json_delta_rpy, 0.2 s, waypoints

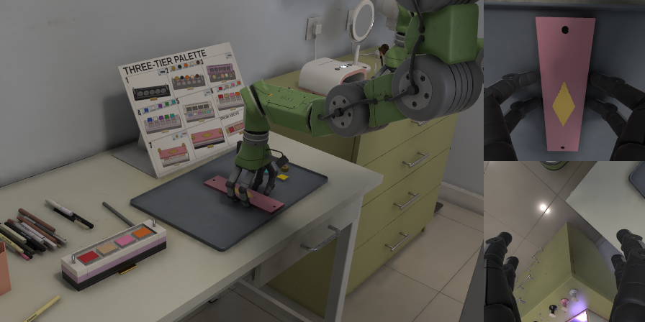R 436 -260 203, 0 0 -100, 60 80 0, 126, tips 18 -74 147, 18 74 147, -18 74 147, -18 -74 147. L 488 177 11, 0 0 -100, -24 97 0, 61, tips 18 38 139, 18 -38 139, -18 -38 139, -18 39 139. Base. Camera -418 964 695, 69 -57 -44, -61 -79 6

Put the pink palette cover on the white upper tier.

{"right": {"position": {"x": 0.4, "y": 0.1, "z": -0.1}}, "left": {"position": {"x": -0.1, "y": 0.1, "z": -3.6}, "rotation": {"roll": -0.1, "pitch": 0.0, "yaw": 0.0}, "grip": 0.39, "thumb": {"thumb_x": 0.0, "thumb_y": -7.0, "thumb_z": -8.0}, "index": {"index_x": 0.0, "index_y": 8.0, "index_z": -9.0}, "middle": {"middle_x": 0.0, "middle_y": 8.0, "middle_z": -9.0}, "ring": {"ring_x": 0.0, "ring_y": -9.0, "ring_z": -9.0}}, "base": {"forward": -0.1, "left": 0.0, "turn_left": 0.0}}
